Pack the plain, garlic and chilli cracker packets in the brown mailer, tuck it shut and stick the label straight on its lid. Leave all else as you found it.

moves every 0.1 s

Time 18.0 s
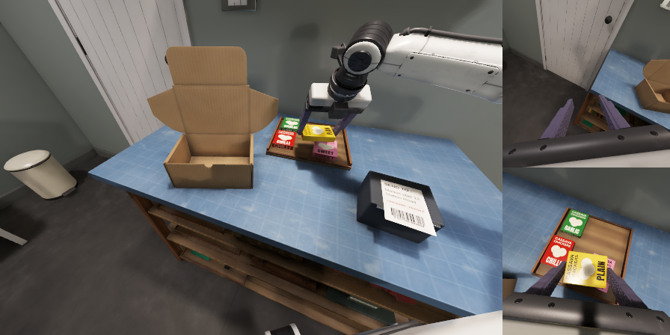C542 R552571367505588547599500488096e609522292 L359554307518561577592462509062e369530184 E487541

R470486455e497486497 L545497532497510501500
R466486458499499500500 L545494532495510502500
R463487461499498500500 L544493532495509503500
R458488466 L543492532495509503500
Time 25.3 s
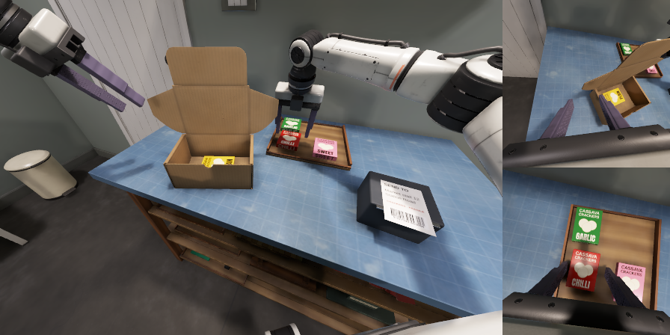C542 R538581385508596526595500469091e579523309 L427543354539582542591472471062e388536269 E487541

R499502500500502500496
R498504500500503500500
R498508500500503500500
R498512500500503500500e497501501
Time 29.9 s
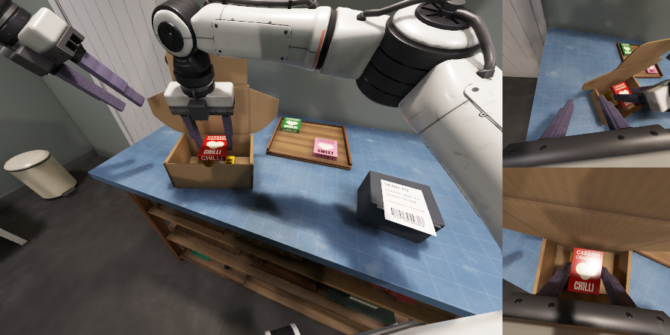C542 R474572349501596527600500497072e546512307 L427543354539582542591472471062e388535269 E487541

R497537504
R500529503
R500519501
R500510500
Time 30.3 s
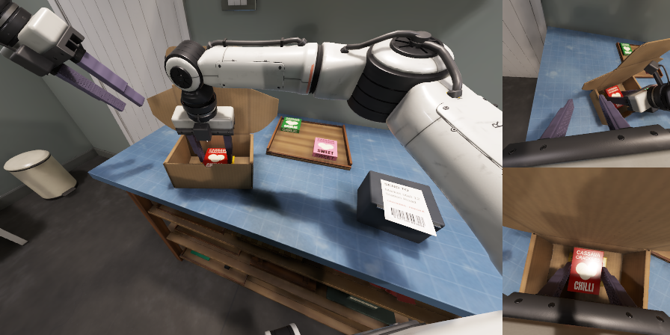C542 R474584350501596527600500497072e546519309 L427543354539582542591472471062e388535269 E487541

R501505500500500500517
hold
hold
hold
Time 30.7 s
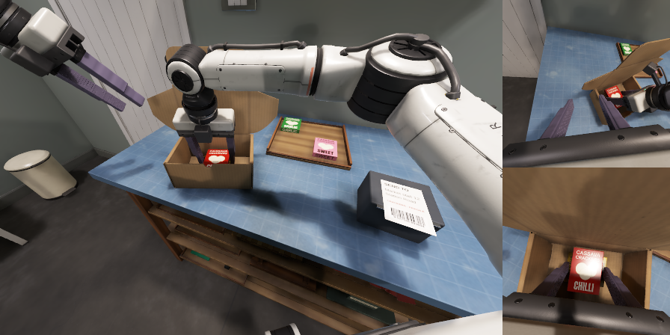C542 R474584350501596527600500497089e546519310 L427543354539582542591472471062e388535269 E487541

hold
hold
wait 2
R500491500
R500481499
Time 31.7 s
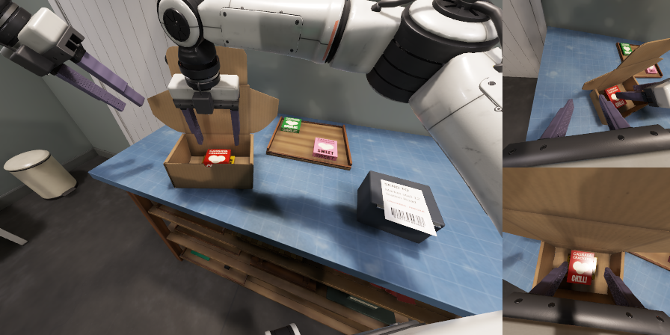C542 R479565350501596529600501495086e549511307 L427543354539582542591472471062e388535269 E487541

R542477500503503501500
R550488501503504501471e550492497
R554496502503504501500e552496495
R556500502503504501500e554501492
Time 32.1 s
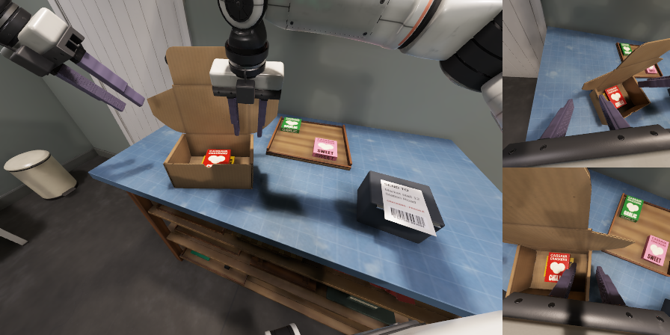C542 R501560350500594534599503490046e569507305 L427543354539582542591472471062e388535269 E487541

R556501502503504501500e552504489
R556501503503504500500
R555502506503505500500
R553503511503505501500
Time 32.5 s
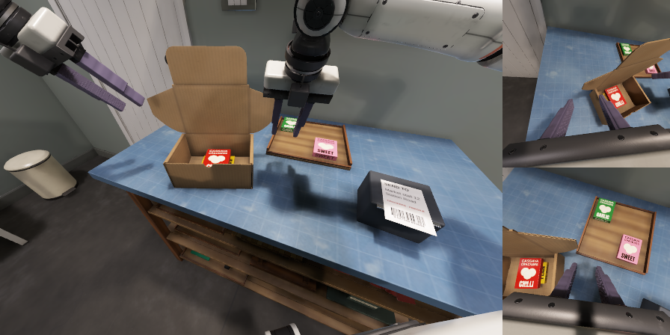C542 R526561352501592539599506484046e592510299 L427543354539582542591472471062e388535269 E487541

R548505520503504501500
R542507529503504500500e523511490
R532510539503504500500e510508497
R522511547504504501500e499508504
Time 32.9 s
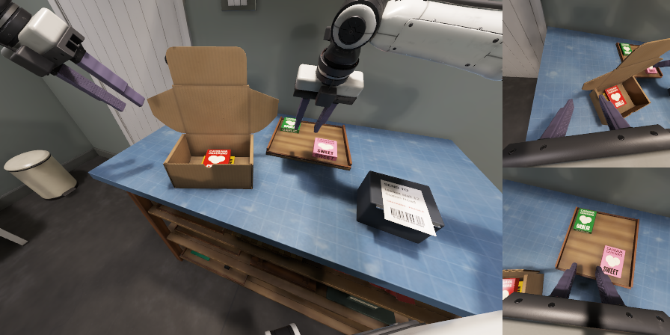C542 R543565366502590543597508478046e603516295 L427543354539582542591472471062e388536269 E487541

R511513551504504501500
R503512554504504501500
R498512555504504501500
R495512554504504501500
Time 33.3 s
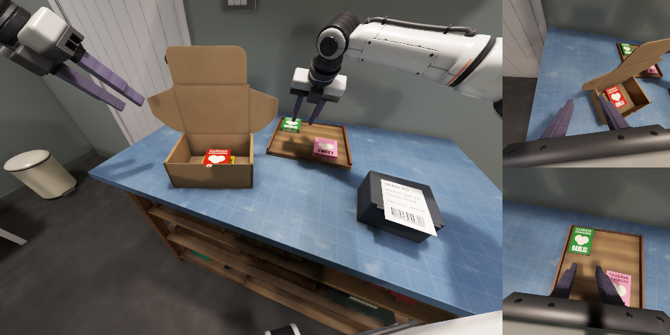C542 R545570389504588547596511473046e595520301 L427543354539582542592472471062e388535269 E487541

R494513553505504501500e465507519
R494512552505504501500e463509517
R495509544504503501500e464510515
R495508534503502500500e467509511
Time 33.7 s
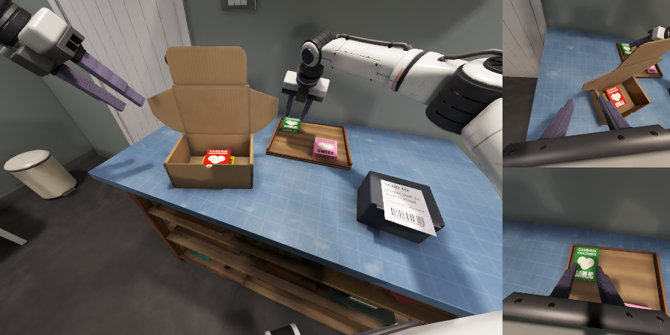C542 R544575409505586551594513468046e580524309 L427543354539582542591472471062e388535269 E487541

R496504521503501500500
R496502510
hold
R498500501
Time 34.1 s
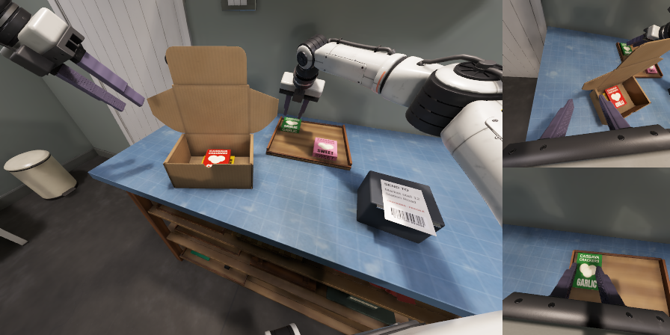C542 R543576413506585553594513468046e574526311 L427543354539582542591472471062e388535269 E487541

hold
hold
hold
R500507506
R501513510
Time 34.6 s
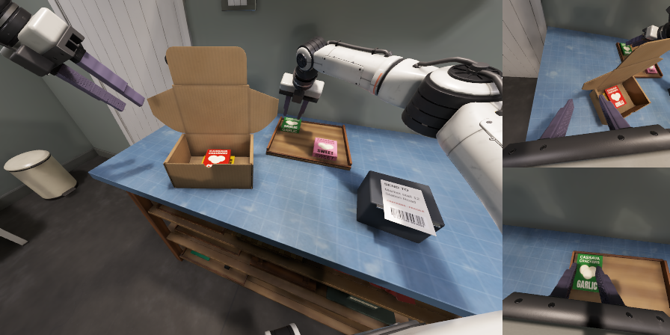C542 R543578415506585553594514468046e573526311 L427543354539582542591472471062e388535269 E487541

R501516509
R502513505
R506509501
R511504498
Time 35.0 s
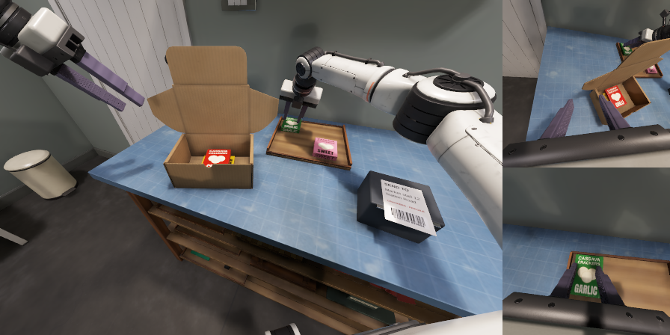C542 R545582416505585553594514468046e571530312 L427543354539582542591472471062e388535269 E487541

R514500496
R512499496499499500540
R507495496498500497540
R502493495498500493540
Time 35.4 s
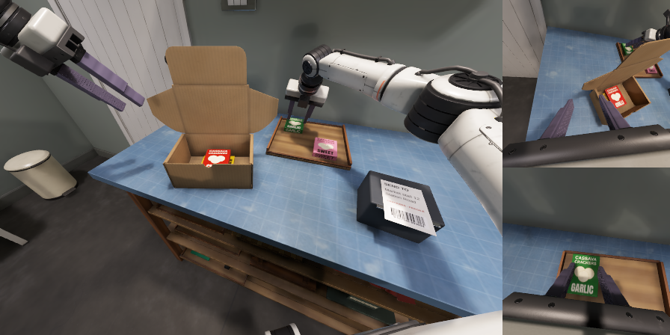C542 R549581414508585552594510468066e575529311 L427543354539582542591472471062e388535269 E487541

R498494495497500491536
R498497496497500492500
R498498497499500495500
hold
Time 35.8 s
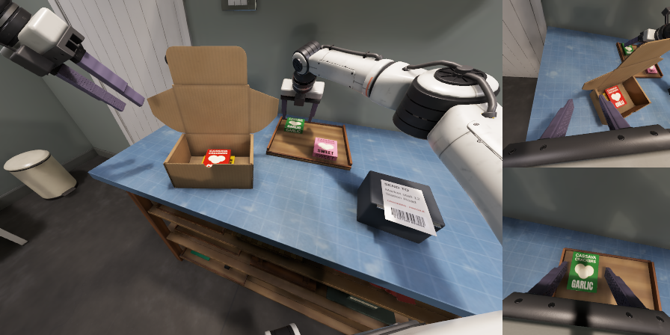C542 R548580413516586549595500468091e570527312 L427543354539582542591472471062e388535269 E487541

hold
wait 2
R499503500
R498506499
R497511499
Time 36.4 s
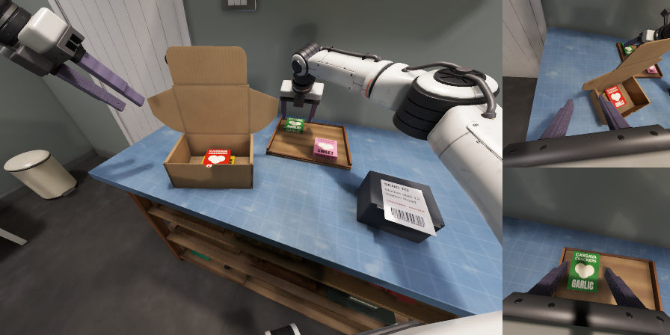C542 R548581413516586549595500468091e570528312 L427543354539582542591472471062e388535269 E487541

R498514500499500500500
R499514500
R499511500
R500505500
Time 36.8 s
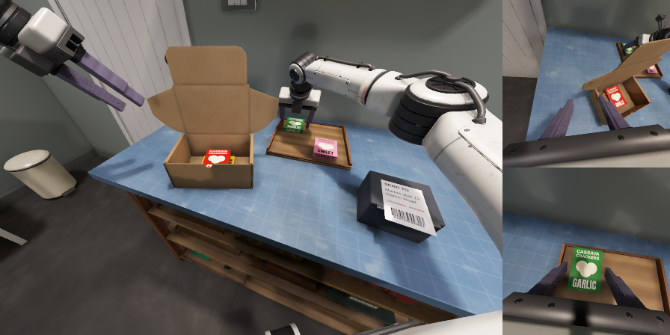C542 R547586413516586548595500468091e569530312 L427543354539582542591472471062e388535269 E487541

hold
R500500500
R500500500500500500476
hold
hold
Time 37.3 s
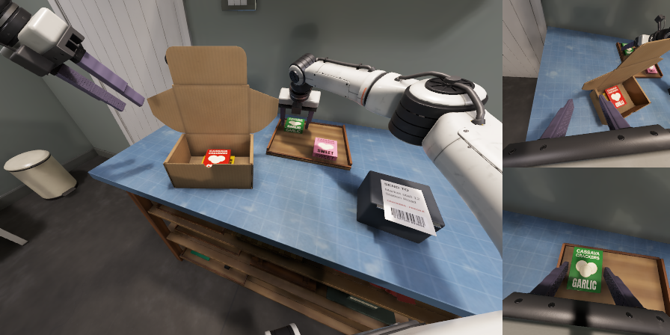C542 R547587413516586548595500468076e570531312 L427543354539582542591472471062e388535269 E487541

hold
hold
hold
R500497500
R500491500
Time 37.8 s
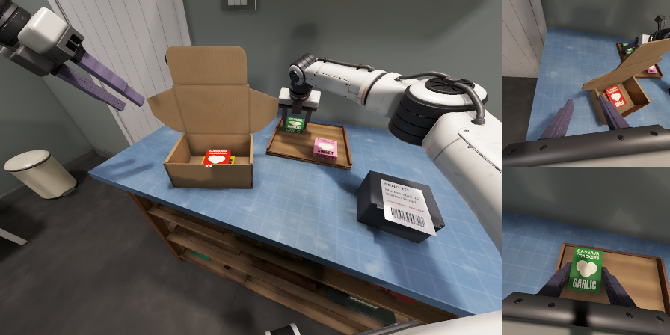C542 R547586413516586548595500468072e570530312 L427543354539582542591472471062e388535269 E487541

R500486500
R500486500e499490497
R500490500
R500495500
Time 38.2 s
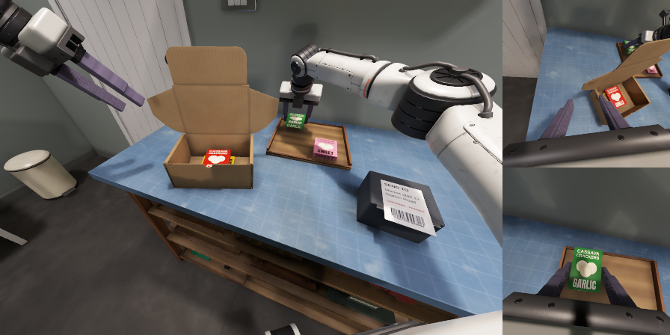C542 R547581413516586549595500468072e569527312 L427543354539582542591472471062e388535269 E487541

hold
hold
R508498499500499500500
R518497497
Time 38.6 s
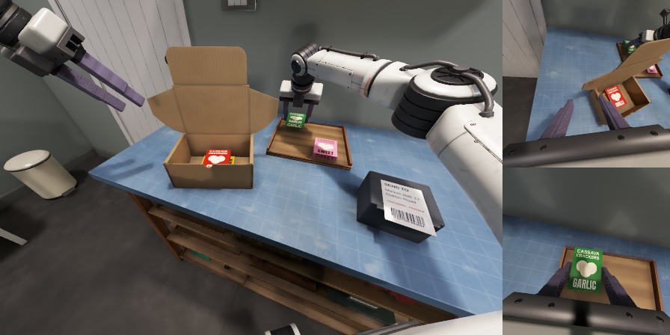C542 R548581412516586549595500469072e570527312 L427543354539582542591472471062e388536269 E487541

R533494496500498500500
R543492494500498500500
R547490489500498501500
R545489483500497500500
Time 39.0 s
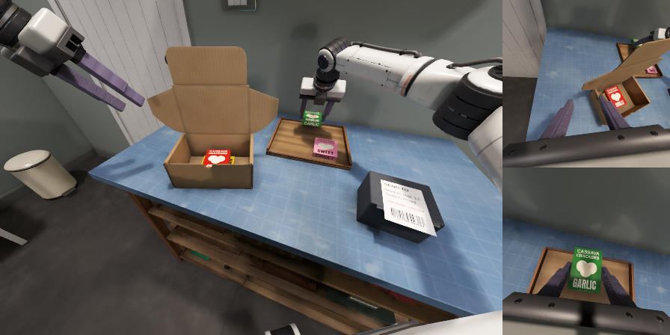C542 R565577409514586549596500472072e586526307 L427543354539582542591472471062e388536269 E487541

R531489473500497500500e544492478
R513488463500498500500
R493490456499498500500
R479492454499497500500
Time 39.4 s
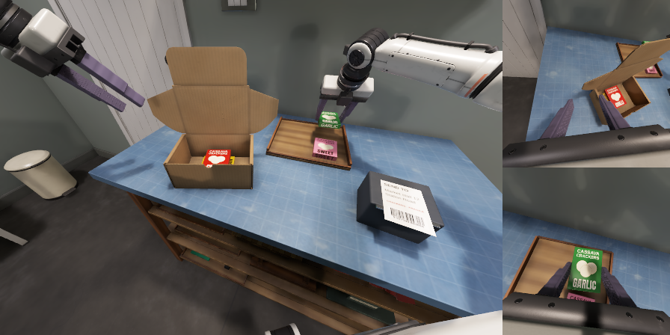C542 R572573394512585550597501476072e604523297 L427543354539582542591472471062e388536269 E487541

R471492453499497500500
R469492453499498500500
R469493453499498500500e506490491
R468494453499497500500
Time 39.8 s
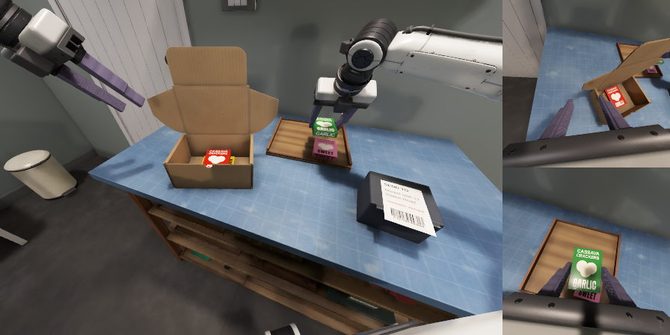C542 R559569374510585551598500480072e609521291 L427543354539582542591472471062e388536269 E487541

R468493453
R468493454499498500500
R467493454499497500500
R466493455499497500500
